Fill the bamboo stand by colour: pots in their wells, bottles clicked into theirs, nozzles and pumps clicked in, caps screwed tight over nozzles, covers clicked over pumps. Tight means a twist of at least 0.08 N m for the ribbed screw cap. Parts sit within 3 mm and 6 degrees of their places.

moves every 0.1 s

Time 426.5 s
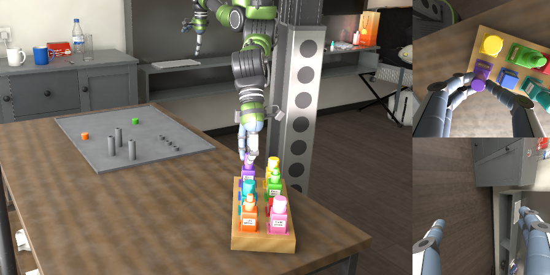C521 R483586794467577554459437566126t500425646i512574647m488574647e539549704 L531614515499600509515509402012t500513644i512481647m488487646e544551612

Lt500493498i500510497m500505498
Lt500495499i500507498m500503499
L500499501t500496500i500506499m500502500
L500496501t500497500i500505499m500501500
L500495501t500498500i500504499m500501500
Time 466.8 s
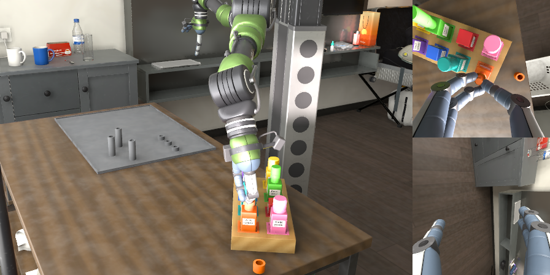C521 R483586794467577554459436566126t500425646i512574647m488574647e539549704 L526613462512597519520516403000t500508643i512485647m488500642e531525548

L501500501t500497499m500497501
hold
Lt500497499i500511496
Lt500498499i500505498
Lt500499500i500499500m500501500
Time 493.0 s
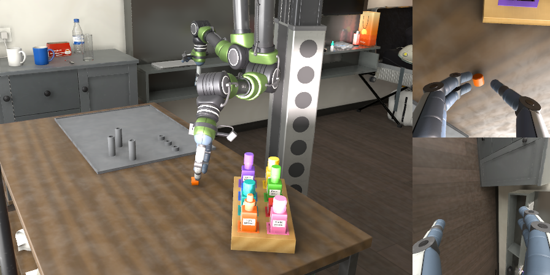C521 R483623794467577554459437566126t500425646i512574647m488574647e539585704 L499631528488599498488496401032t500525646i512476647m488475647e550586621

L497505505500505499500
L498509505
L499511503500502499500
L500513501
L500513501
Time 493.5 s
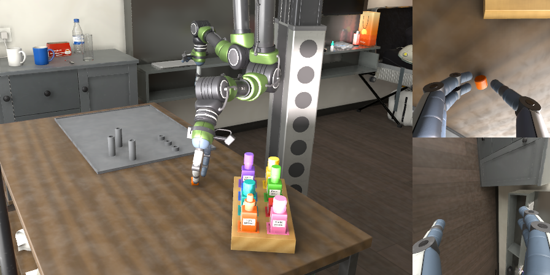C521 R483623794467577554459437566126t500425646i512574647m488574647e539585704 L498634530490599498483497402032t500525646i512476647m488475647e550586622

L501511500
L501507500
L501504500
hold
hold
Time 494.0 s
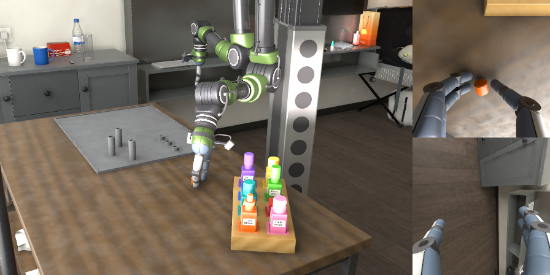C521 R483623794467577554459437566126t500425646i512574647m488574647e539585704 L498637530490599498483497401032t500525646i512476646m488475647e551586622

Lt500495500i500504500m500505500
Li500505500
Lt500495500m500506500
Lt500495500i500505500m500506500
Lt500495500i500505500m500506500
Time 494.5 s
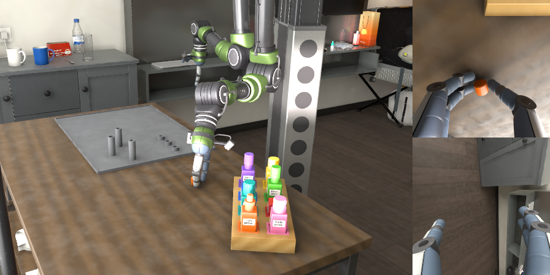C521 R483623794467577554459437566126t500425646i512574647m488574647e539585704 L498638530490599498483497401020t500519646i512481646m488482647e551586622

Lt500495500m500506500
Lt500500499i500505500m500501499
Li500505500
Li500505500
Li500505500
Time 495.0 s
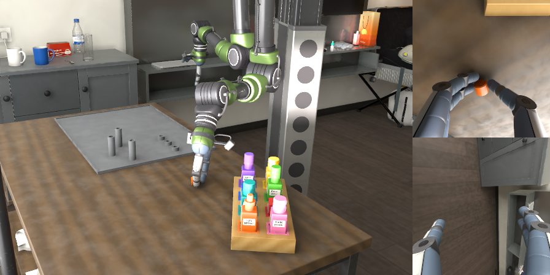C521 R483623794467577554459437566126t500425646i512574647m488574647e539585704 L498638530490599498483497401017t500519645i512488646m488482647e551586622

Lt500501500i500505500
Li500505500
Li500505500
Li500499500
Lt500497499i500500499m500503499
Li500500499
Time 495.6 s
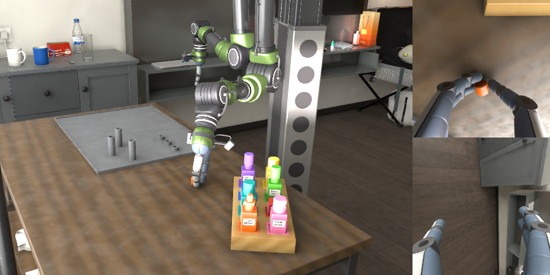C521 R483623794467577554459437566126t500425646i512574647m488574647e539585704 L498638530490599498483497401015t500520645i512493646m488483646e551586622

hold
L501496500
L500492500500500499500
L499488500501500492500
L498486500503500482500
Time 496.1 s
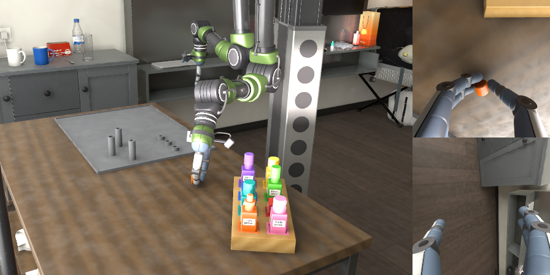C521 R483623794467577554459437566126t500425646i512574647m488574647e539585704 L498636530493600499483497401013t500519645i512493645m488483646e550586621

L495486499505501469500
L494488499506500458500
L492492498506500451500
L492496499506500448500
L492501499507500448500
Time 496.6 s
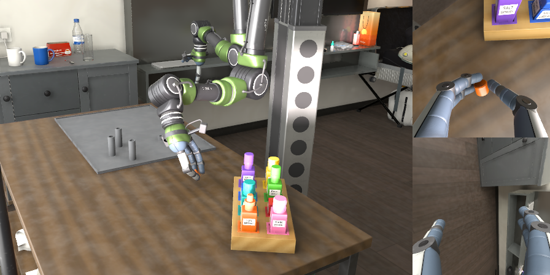C521 R483622794467577554459437566126t500425646i512574647m488574647e539585704 L497632529551586507487515402013t500519645i512493645m488483646e534586602

L493505500507500450500
L494508500505500457500
L496511501504500465500
L499511501503500477500
L501509501502500486500
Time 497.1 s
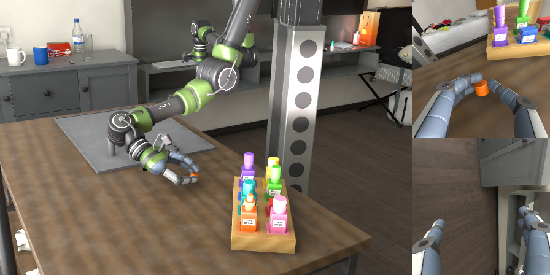C521 R483622794467577554459437566126t500425646i512574647m488574647e539585704 L495634529591539512501527404013t500519645i512493645m488483646e510577587

hold
hold
hold
hold
hold
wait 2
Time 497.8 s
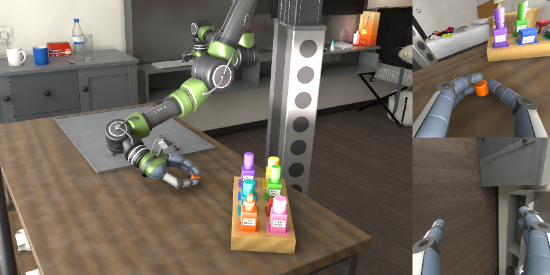C521 R483622794467577554459437566126t500425646i512574647m488574647e539585704 L495635529593534512502528404013t500519645i512493645m488483646e508576585

hold
L501502500
L501504500
L501506500
L500505500
hold
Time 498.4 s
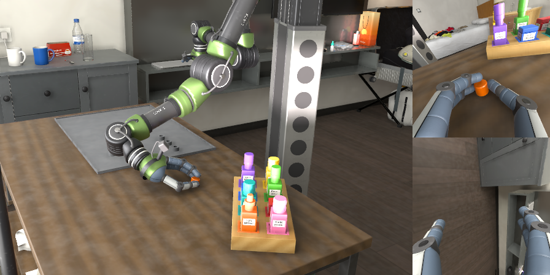C521 R483622794467577554459437566126t500425646i512574647m488574647e539585704 L495637529593534512502528404013t500519645i512493645m488483646e507575584

hold
hold
L502500501
hold
Lt500499500m500501500
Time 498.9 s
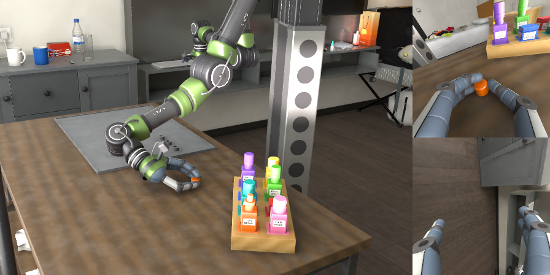C521 R483622794467577554459437566126t500425646i512574647m488574647e539585704 L495637529593534512502528404013t500519645i512493645m488483646e506575584

Lt500500501m500500501
Lt500502500i500498500m500498500
Lt500503500i500497500m500497500
Lt500504499i500495500m500496499
Lt500505500i500488501m500495500
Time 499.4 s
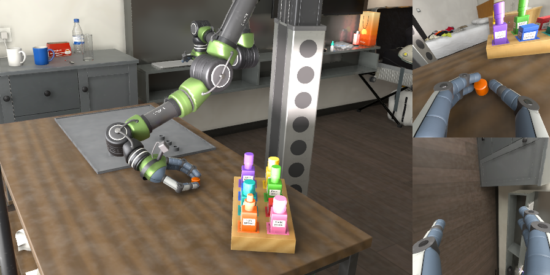C521 R483622794467577554459437566126t500425646i512574647m488574647e539585704 L495637529593534512502528404021t500522645i512490645m488479646e507575584

Lt500502500i500487501m500497500
Lt500501501i500489501m500498500
hold
hold
L501498501
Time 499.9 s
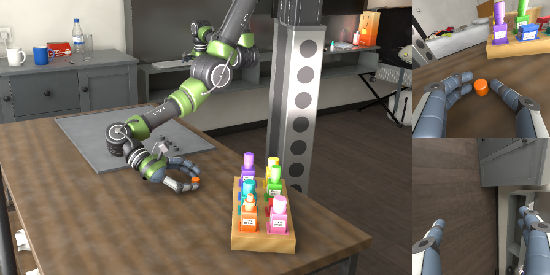C521 R483622794467577554459437566126t500425646i512574647m488574647e539585704 L495637529593534512502528404030t500524646i512477647m488477646e506575584

L501496501500500502500
L502492501499500507500
L502487500498500515500
L504483501497500525500
L506481501496500534500
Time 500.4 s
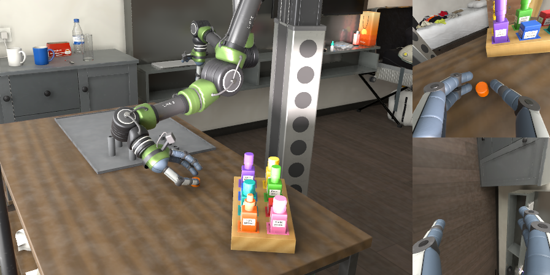C521 R483622794467577554459437566126t500425646i512574647m488574647e539585704 L496634529584553511497526403030t500524646i512477647m488476646e515580590

L507482502495500540500
L508484501494500544500
L507489501494498546500
L504494499494494545500
L500499499495490541500
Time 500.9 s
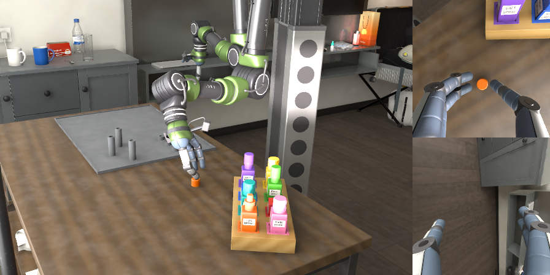C521 R483623794467577554459437566126t500425646i512574647m488574647e539585704 L497630530532595506488511401030t500524646i512477647m488476646e538587605

L498502498497488535500
L498503499498490528500
L499501499499494517500
L500500500499497508500
hold
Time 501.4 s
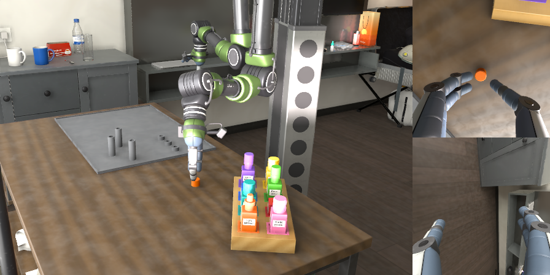C521 R483623794467577554459437566126t500425646i512574647m488574647e539585704 L495631529500600506497506400030t500524646i512477647m488476646e545587613

L501500500
hold
hold
hold
L501500500
L501501500
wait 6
L502503501
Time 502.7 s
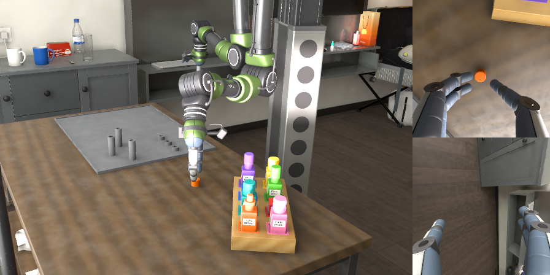C521 R483623794467577554459437566126t500425646i512574647m488574647e539585704 L496631529500600505497505400030t500524646i512477647m488476646e545587613

L504507501
L504512501
L502513501
L501512501
L501509500
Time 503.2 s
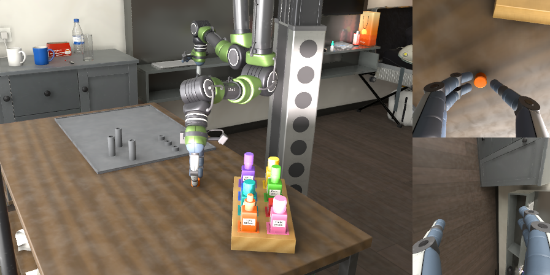C521 R483623794467577554459437566126t500425646i512574647m488574647e539585704 L496636529500600506497506400030t500524646i512477647m488476646e546587614

L501505500
hold
hold
hold
Lt500494500i500505500m500505500
hold
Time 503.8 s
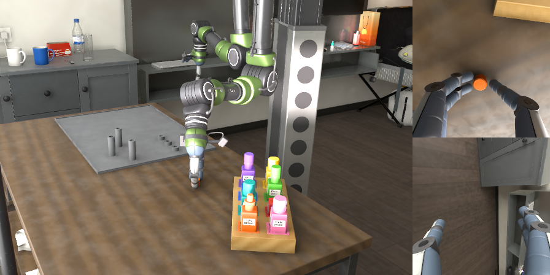C521 R483623794467577554459437566126t500425646i512574647m488574647e539585704 L496637529500600505497505400025t500521646i512479647m488479647e546587614

Lt500494500i500505500m500505500
Lt500494500i500505500m500505500
Lt500494500i500505500m500505500
Lt500499500i500501500m500505500
Lt500494497i500505498m500504498
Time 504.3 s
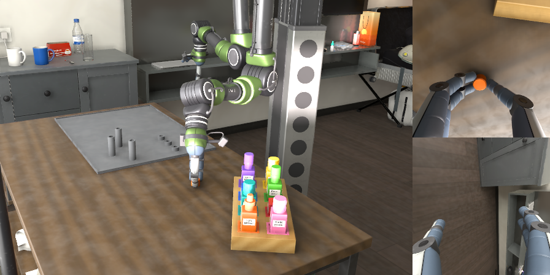C521 R483623794467577554459437566126t500425646i512574647m488574647e539585704 L497637529500600505497505400017t500517646i512483647m488483647e546587614

Lt500483492i500513495m500511495
Lt500474487i500520492m500518492
Lt500474486i500521491m500520491
L501493499m500521491
L503482496t500476487
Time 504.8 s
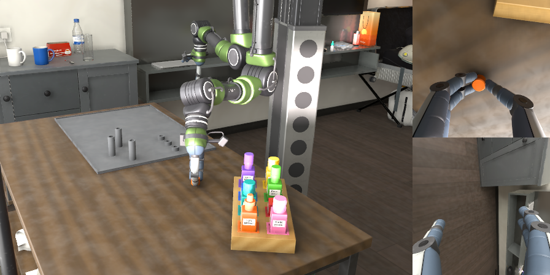C521 R483623794467577554459437566126t500425646i512574647m488574647e539585704 L497636529500600505497506400012t500513644i512484646m488484646e546587614

L507472485500498500500
L514466470500495500500
L521466457500493500500
L525468449500493500500
L526472446500493500500
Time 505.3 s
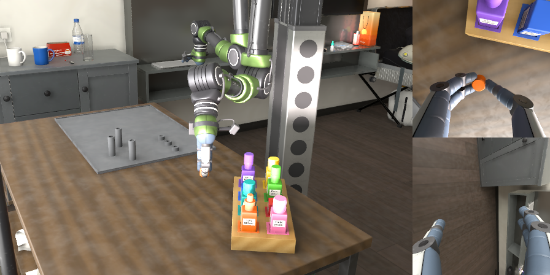C521 R483623794467577554459437566126t500425646i512574647m488574647e539585704 L504622514499600506504506400012t500513644i512484646m488484646e541587605

L526474445500493500500
L527475446500492500500
L527474446500492499500
L527474446499492499500
L527474446499493499500
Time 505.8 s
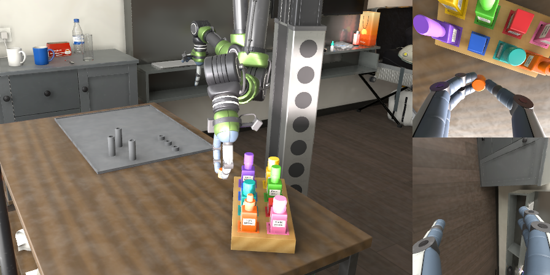C521 R483622794467577554459437566126t500425646i512574647m488574647e539585704 L515611489499600506516506401012t500513644i512484646m488484646e536583584

L527475446499493500500
L527475445500493500500
L525480449500493500500
L522488455499494500500
L517498468499495500500t500477488i500521490m500522490
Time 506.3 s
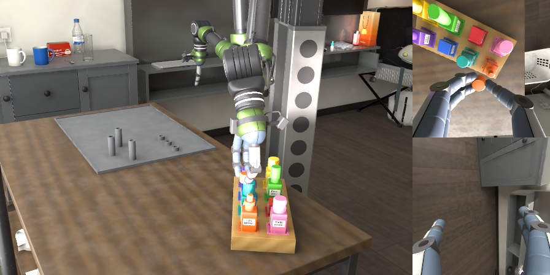C521 R483622794467577554459436566126t500425646i512574647m488574647e539585704 L526604467498600506526506404012t500513644i512484646m488484646e536574563

L510505481
L505507493
hold
L501501501
hold
hold
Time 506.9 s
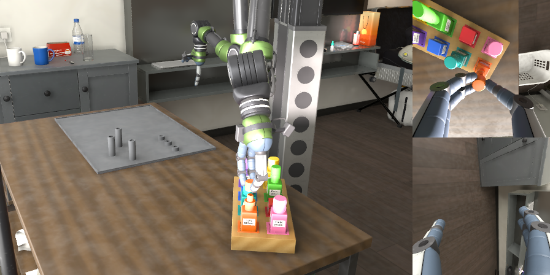C521 R483622794467577554459436566126t500425646i512574647m488574647e539585705 L528606463498600505528506404012t500513644i512485646m488484646e536572560

hold
hold
L500498502
hold
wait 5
L501502500501500500500
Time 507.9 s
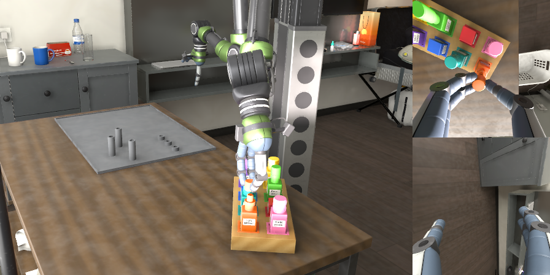C521 R483622794467577554459436566126t500425646i512574647m488574647e539585704 L528606463498600505528506404012t500513644i512485646m488484646e536572560

L501505499503500500500
L501507499
L501506500
L500506501
L500507501t500478489
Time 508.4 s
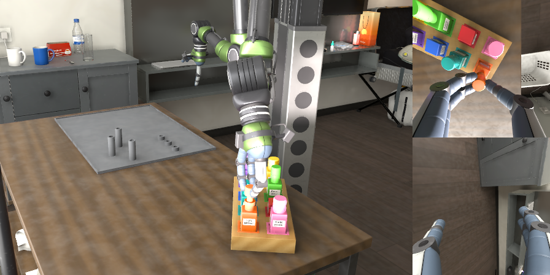C521 R483622794467577554459436566126t500425646i512574647m488574647e539585704 L528609463498600508528508404012t500513644i512485646m488484646e536571558

L500508501
L501508501
L501506501
hold
hold
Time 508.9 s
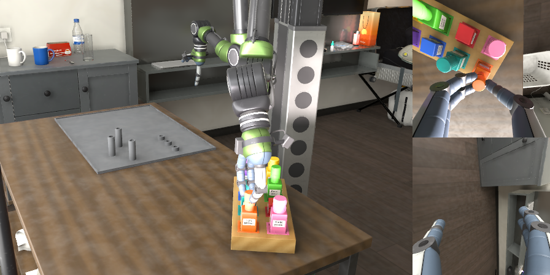C521 R483622794467577554459436566126t500425646i512574647m488574647e539585704 L528612463498600508528508404012t500514644i512485646m488484646e536571559

hold
L501501501
L501504501
L501508502
L501512503
L501515503
L501517504
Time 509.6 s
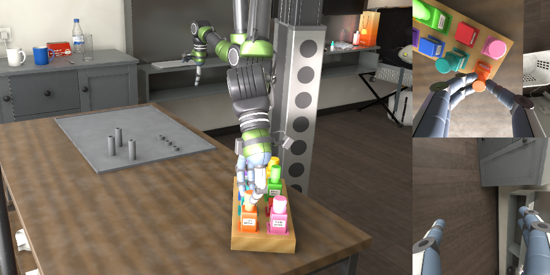C521 R483623795467577554459437566126t500425646i512574647m488574647e539585704 L528613463498600507528507404012t500514644i512485645m488484645e536571559

L501517504501500499500t500475487i500519492m500520492
L501516503
hold
hold
L500516504
L500517504
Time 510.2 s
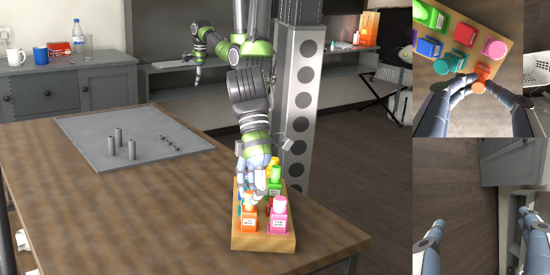C521 R483623795466577554459437566126t500425646i512574647m488574647e539585704 L528614463499600506528506404011t500513644i512486645m488483646e536572560

L500518504
L500519504
L500517504
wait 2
L500510503
L499506502
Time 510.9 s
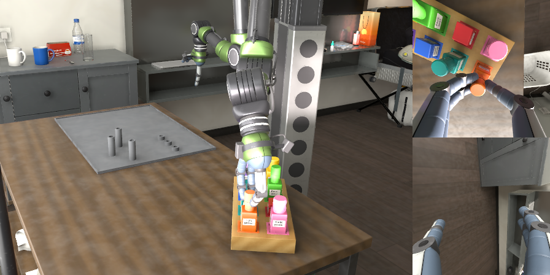C521 R483623795466577554459437566126t500425646i512574647m488574647e539585704 L528615463499600507528507404011t500513643i512487644m488482646e536572560

L499502501
L499499500
L499499500
hold
hold
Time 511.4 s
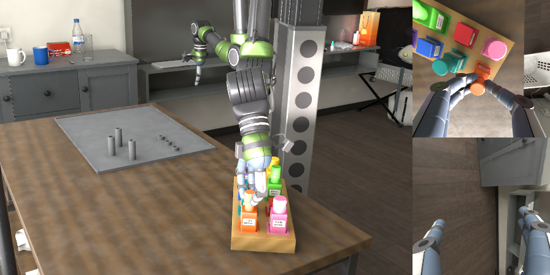C521 R483622794466577554459436566126t500425646i512574647m488574647e539585704 L528614463499600508528508404011t500512643i512486645m488482646e536572559

L499499501t500483492i500514495m500518494
L499498501t500494498i500505499m500506499
L500494501t500501500i500499500m500499500
L501489501t500502500i500498500m500498500
L501483501
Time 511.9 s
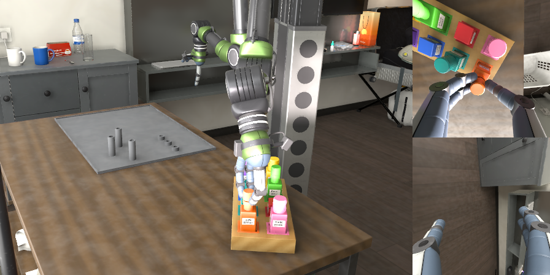C521 R483622794467577554459436566126t500425646i512574647m488574647e539585704 L528613463499600508528508404016t500515644i512484646m488479647e536571559

L501481501
L501485501m500500499
Li500499500
Lt500500499i500499499
hold
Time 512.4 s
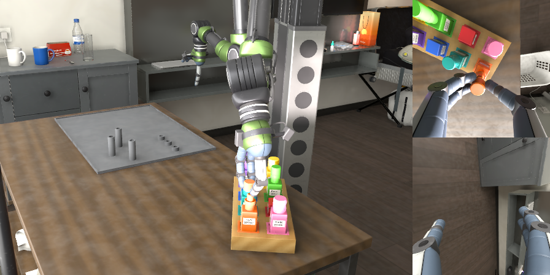C521 R483622794467577554459436566126t500425646i512574647m488574647e539585704 L528608463499600508528508404017t500515643i512483645m488478647e536571558

hold
Lm500501500
Lt500501503i500501502m500499500
L500498501
L500497501t500499502i500502501
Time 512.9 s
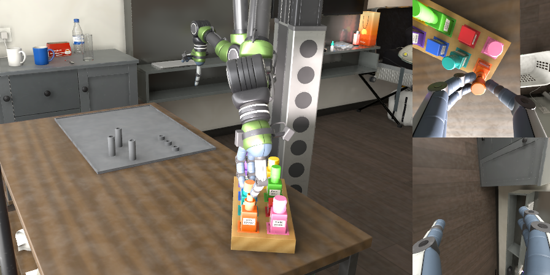C521 R483622794467577554459436566126t500425646i512574647m488574647e539585704 L528608463499600508528508404019t500516645i512483646m488478647e536571558

Lt500496500i500504500
Lt500495500i500505500
L501499502t500499500
Lt500496498i500503499m500504499
Lt500479489i500516493m500518494
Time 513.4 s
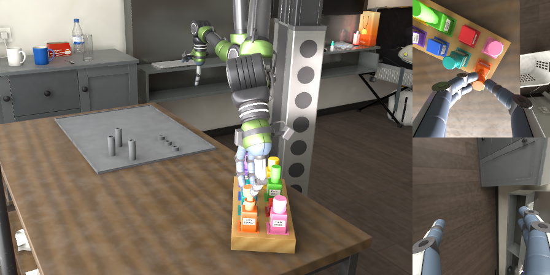C521 R483622794467577554459436566126t500425646i512574647m488574647e539585704 L528607463499600508528508404015t500514646i512486647m488477646e536571558

Lt500465477i500527485m500529488
Lt500463472i500529483m500535483
Lt500474482i500515491m500535484
Lt500484492i500505498m500537484
Lt500490496i500501500m500533487
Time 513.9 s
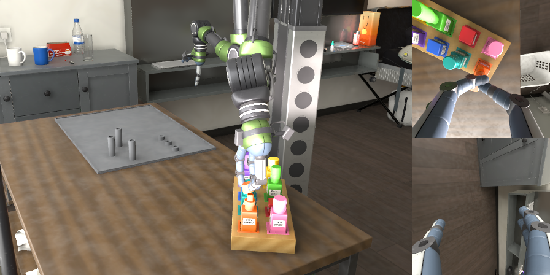C521 R483622794467577554459436566126t500425646i512574647m488574647e539585704 L528607463499600508528508404000t500503640i512503639m488472648e536571558

Lt500495499i500497502m500528490
Lt500492497
hold
Lt500487493i500501499m500528489
Lt500483490i500504498m500531487
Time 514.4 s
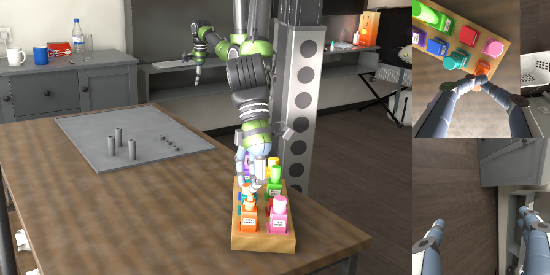C521 R483622794467577554459436566126t500425646i512574647m488574647e539585704 L528607463499600508528508404001t500506643i512502640m488474647e536571558

Lt500480489i500506497
L502498500502500504500t500486493i500502499m500526490
L505498498504500509500t500493497i500497501m500522492
L507498497506500514500t500499501i500492504m500517495
L508499497507500515500t500503502i500488505m500512497
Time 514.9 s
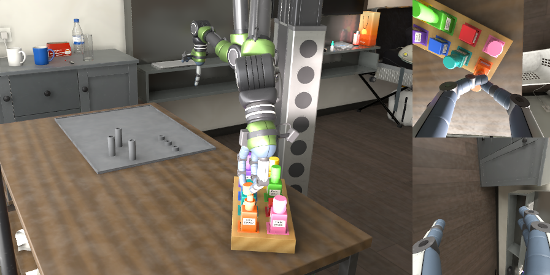C521 R483622794467577554459436566126t500425646i512574647m488574647e539585704 L529607462491599512527514405002t500507643i512502640m488474647e538569556

L506498498506500512500
Lt500499499i500493503
L502499501t500498499
Li500498501m500508497
Li500498501m500507498
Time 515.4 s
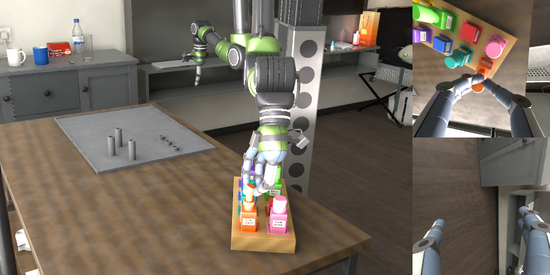C521 R483622794467577554459436566126t500425646i512574647m488574647e539585705 L530607462480597517525522406008t500512645i512496643m488477647e541567553

Lt500498499m500506498
Li500497501
L500499501
Lm500505499
hold
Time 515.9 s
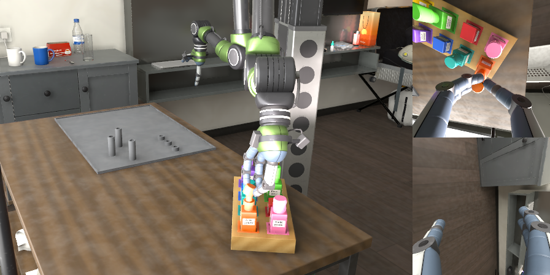C521 R483622794467577554459436566126t500425646i512574647m488574647e539585704 L530607462481597517525522406009t500512645i512496643m488477646e541567553

L500500501
Lm500505499
L500500501
hold
hold
Li500498501
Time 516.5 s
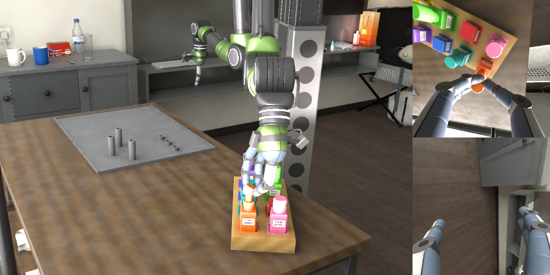C521 R483622794467577554459436566126t500425646i512574647m488574647e539585704 L530607462481597517525522406009t500512645i512496642m488477647e541567553

Lt500497499i500499500m500506498
Li500500501
hold
Li500499501m500506499
Lt500496499i500499500
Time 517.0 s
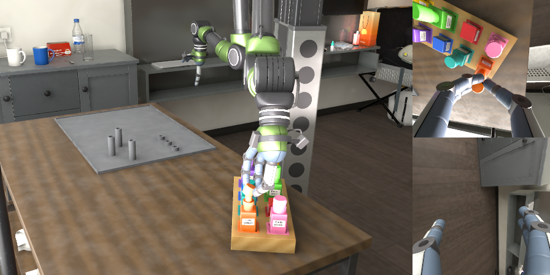C521 R483622794467577554459436566126t500425646i512574647m488574647e539585704 L530607462481597517525522406008t500512645i512496643m488477646e541567553

hold
hold
L500498501500500499500
L500497502500500496500
L499496502500500490500
